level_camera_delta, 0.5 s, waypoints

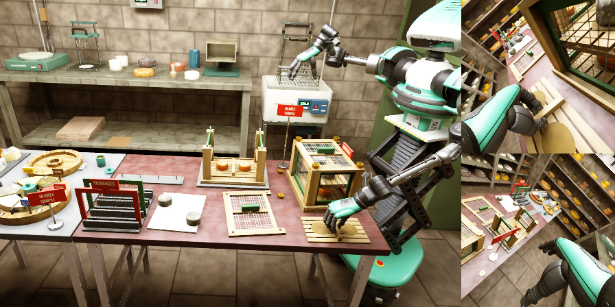R 351 355 1447, 0 100 0, -97 0 -24, 96, tips 15 -12 123, 21 106 124, 4 106 125, -13 107 122, -28 104 102. L 399 739 868, 0 100 6, 99 0 -14, 10, tips 15 -33 125, 21 -58 126, 4 -57 125, -13 -54 122, -28 -53 109. Base. Camera 766, 2 47 88, 100 -3 0

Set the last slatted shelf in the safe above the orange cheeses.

R500500500 L500479500500500500490t501482494i499511496m500503499r500502499l500500500 B500500500
